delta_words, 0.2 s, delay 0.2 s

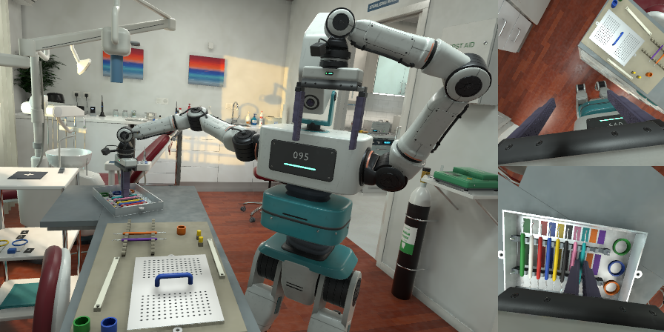R -483 472 1370, 0 100 0, -64 0 77, 7. L 187 98 804, 0 100 0, -86 0 50, 128. Base. Camera 497, 2 21 98, 100 -9 0

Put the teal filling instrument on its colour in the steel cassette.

R down 2 tipaway 0 open 15 L right 0 B500500500
